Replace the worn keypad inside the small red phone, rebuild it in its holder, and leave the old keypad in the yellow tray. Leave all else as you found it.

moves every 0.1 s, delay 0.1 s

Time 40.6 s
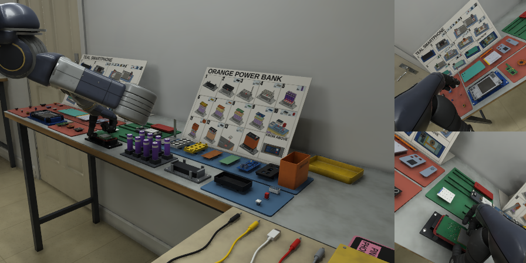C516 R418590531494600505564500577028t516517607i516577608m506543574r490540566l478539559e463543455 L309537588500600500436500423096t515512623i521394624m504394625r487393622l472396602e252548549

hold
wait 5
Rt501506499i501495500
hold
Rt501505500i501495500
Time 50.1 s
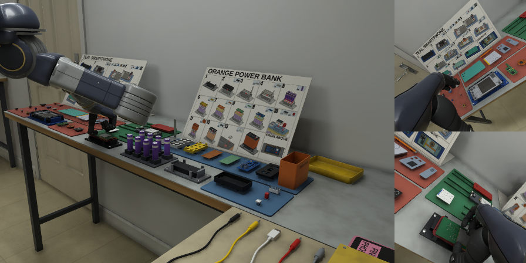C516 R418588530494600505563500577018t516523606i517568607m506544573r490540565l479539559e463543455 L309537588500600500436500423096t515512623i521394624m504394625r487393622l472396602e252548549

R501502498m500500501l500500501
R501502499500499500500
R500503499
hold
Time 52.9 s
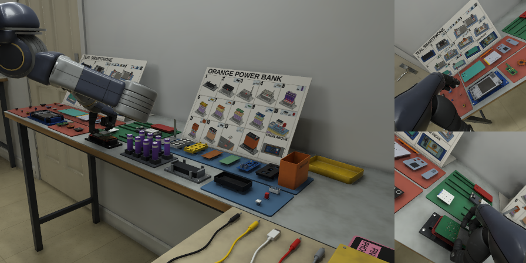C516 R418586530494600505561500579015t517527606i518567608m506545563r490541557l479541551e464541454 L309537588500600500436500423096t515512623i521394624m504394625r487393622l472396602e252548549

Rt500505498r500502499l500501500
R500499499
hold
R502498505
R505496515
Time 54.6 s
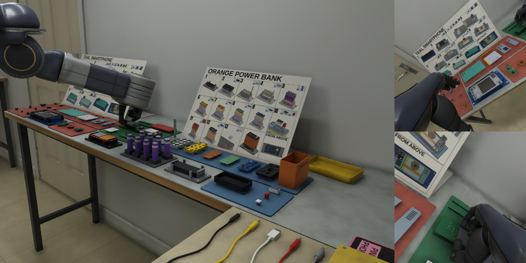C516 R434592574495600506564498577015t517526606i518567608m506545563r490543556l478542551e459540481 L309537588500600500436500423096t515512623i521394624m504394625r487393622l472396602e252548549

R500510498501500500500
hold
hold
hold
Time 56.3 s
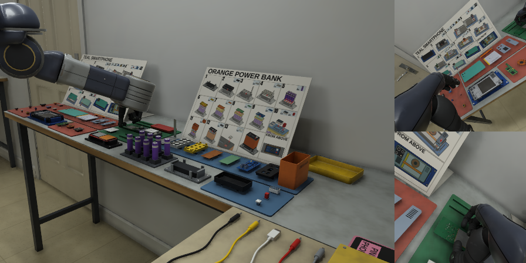C516 R434592574495600507564498577018t517524606i517570608m506543571r490541561l478540555e459541480 L309537588500600500436500423096t515512623i521394624m504394625r487393622l472396602e252548549

R500494496t499494500i499506499
R499483490500500501500m500500502e506491495
R497481479502500503500i499505500r500500502l501500501e509494483
R494490465504500506500e510505465
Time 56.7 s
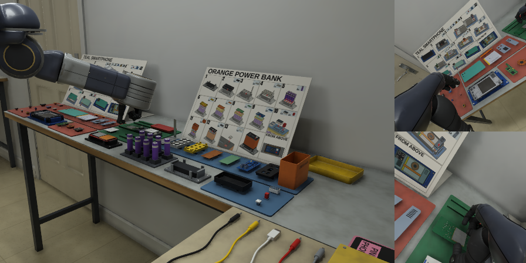C516 R433586568492599509564498577027t516518606i516576607m506544574r490539565l479539559e461539477 L308537588500600500436500423096t515512623i521394624m504394625r487393622l472396602e252548549

R493498454505500508500r500501501e508513452
R493500451505500508500r500501501e504515446
R493500451505500507500e500514443
R492500451505500508500e495511440
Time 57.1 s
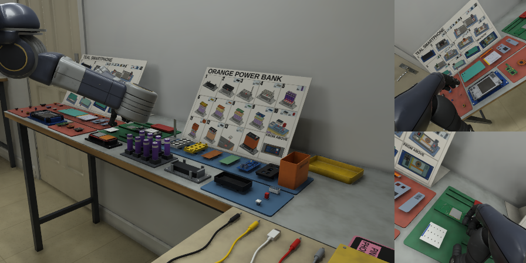C516 R429586550483597517564498577027t516518606i516576608m506543574r490540566l479539559e463545454 L309537588500600500436500423096t515512623i521394624m504394625r487393622l472396602e252548549

R491500452505500508500e490508437
R491500452504500508500e485504435
R493502459503499507500e483500442
R495505471503499505500e483498457
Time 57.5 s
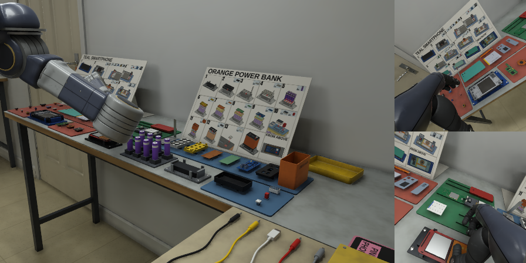C516 R424586529471593524564500577027t516518606i516576608m506543574r490540566l479539559e455547426 L309537587500600500436500423096t515512623i521394624m504394625r487393622l472396602e252548549

R497506483e489497475
R499503493500500501500
hold
hold
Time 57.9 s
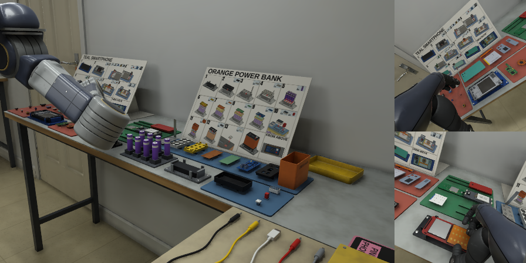C516 R423588526470592525564500577027t516518606i516576608m506543574r490540566l479539559e452546420 L309537588500600500436500423096t515512623i521394624m504394625r487393622l472396602e252548549

hold
R500503499
R499506500
R499506500
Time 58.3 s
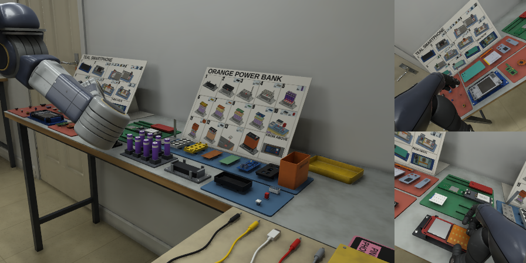C516 R423589527470592525564500577027t516518606i516576608m506543574r490540566l479539559e452547420 L309537588500600500436500423096t515512623i521394624m504394625r487393622l472396602e252548549

hold
R500501499
R500501499
R500501499
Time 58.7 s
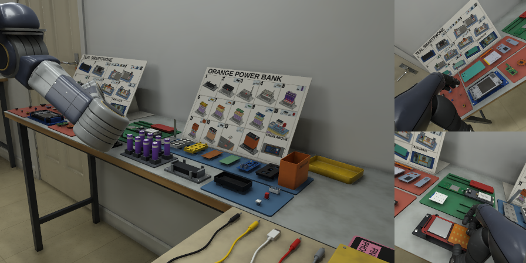C516 R423590527470592525564500577027t516518606i516576608m506543574r490540566l479539559e451548420 L309537588500600500436500423096t515512623i521394624m504394625r487393622l472396602e252548549

R500501499
hold
hold
hold
R499498499
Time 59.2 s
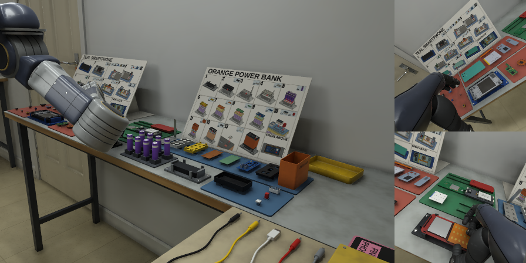C516 R423591527470592525564500577027t516518606i516576608m506543574r490540566l479539559e451548420 L309537588500600500436500423096t515512623i521394624m504394625r487393622l472396602e252548549

R499497499
hold
R500500499
hold
R500501499
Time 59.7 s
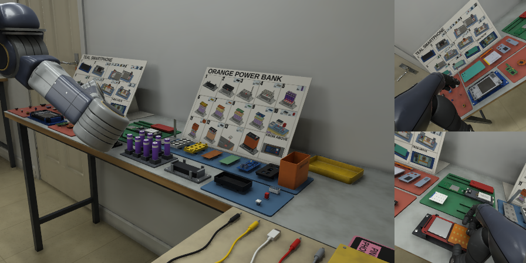C516 R423590527470592525564500577027t516518606i516576608m506543574r490540566l479539559e451548420 L309537588500600500436500423096t515512623i521394624m504394625r487393622l472396602e252548549

hold
hold
hold
Rt501505500i501495500
hold
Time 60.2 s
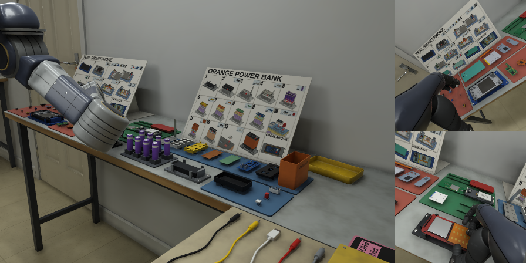C516 R423590527470592525564500577026t516518606i516576608m506543574r490540566l479539559e451548420 L309537588500600500436500423096t515512623i521394624m504394625r487393622l472396602e252548549

Ri501495500
Rt500498500i500495500
Rt500499500i500498499
Rt500503499i500496498m500500497r500500497l500500498
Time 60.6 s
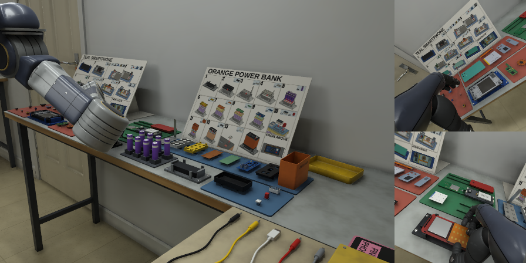C516 R423590527470592525564500577024t516519607i517571608m506543574r490540566l479539559e451548420 L309537588500600500436500423096t515512623i521394624m504394625r487393622l472396602e252548549

R499499499
R500496498i500496499m500500497r500500497l500500497
R500493499i501495499m500500497r500500497
R500490499m500500497r500500497l501501498
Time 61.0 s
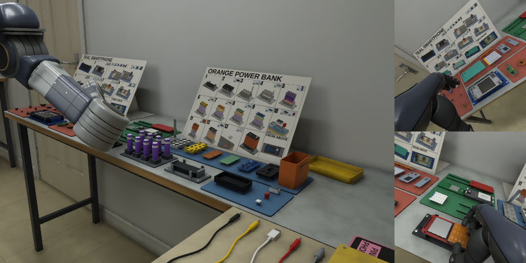C516 R423588527470592525564500577023t517520607i517572608m506544570r490540562l479539556e452547420 L309537588500600500436500423096t515512623i521394624m504394625r487393622l472396602e252548549

R499491499m500500497r500500497l501501498
R499495499
Rm500500497r500501498l500500498
hold
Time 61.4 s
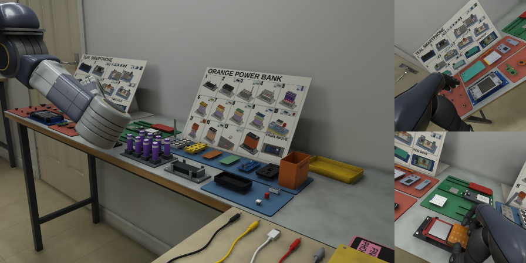C516 R423587527470592525564500577023t517520607i517572608m506544567r490541559l479540554e453546421 L309537588500600500436500423096t515512623i521394624m504394625r487393622l472396602e252548549

hold
R507500508m500501498r499501498l500501499
R515500518
R522500526499500500500e515492524
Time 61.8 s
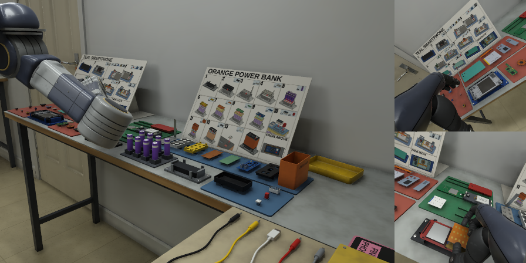C516 R428587532470592525564500577023t517520607i517572608m506545564r490541558l478541552e454546424 L309537588500600500436500423096t515512623i521394624m504394625r487393622l472396602e252548549

R526500530e516489528
R525502531
R521505526500500499500
R512509515
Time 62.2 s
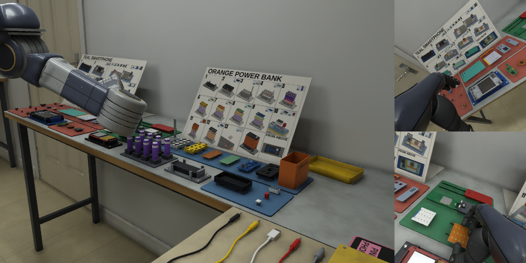C516 R437588543470593523564501577023t517520607i517572608m506545564r490542557l478541552e460543435 L309537588500600500436500423096t515512623i521394624m504394625r487393622l472396602e252548549

R504513504
R500513499
R500510498
R500506498
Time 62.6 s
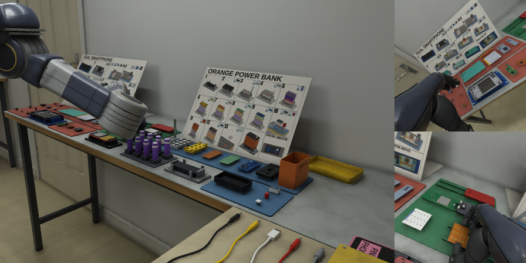C516 R439593544471593523564501577023t517520607i517572608m506545564r490542557l478541552e459546435 L309537588500600500436500423096t515512623i521394624m504394625r487393622l472396602e252548549

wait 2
Rt499502499i500496499r500501500
Rt500501500i500499500r500501500
Rt500499500i500501500r500499500
Rt500497500i500502500r500499500
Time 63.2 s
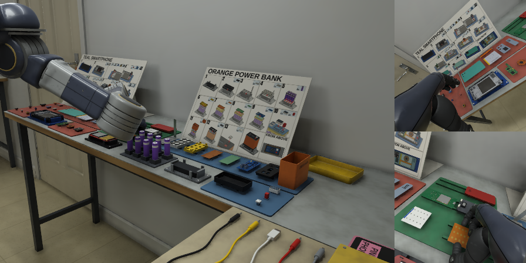C516 R439594544471593524564501577024t517520607i517572608m506545564r490542558l478541552e459547435 L309537588500600500436500423096t515512623i521394624m504394625r487393622l472396602e252548549

Rt499497500i500503500
Rt500499500m500499504r500500502l500499502
R499498499m500500506r500499504l501498503
R497487496m500500506l501498503e504491499
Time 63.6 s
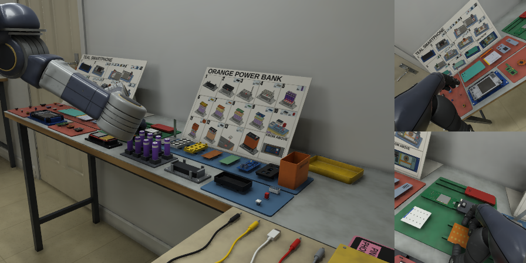C516 R439594544471593524564501577027t516518607i517575608m506544566r490541559l478540553e459547435 L309537588500600500436500423096t515512623i521394624m504394625r487393622l472396602e252548549

R493478491m500500506l501498503
R483484478r500500502
R473494466501500501500r500500502l500500502
R469499462t499501499m500500501r500500502e484508468
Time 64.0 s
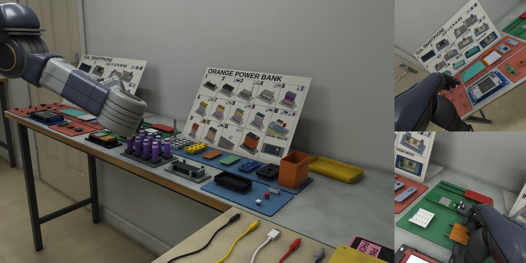C516 R431588536470592524564500577027t517518607i517575608m506544573r490540563l479538557e457546428 L309537588500600500436500423096t515512623i521394624m504394625r487393622l472396602e252548549

R472501466m500500501r500500502l500500501e485506472
R483504479500500500500r500500502l500500502e489505482
R493508492r500500502e494504492
R499508498e498502497
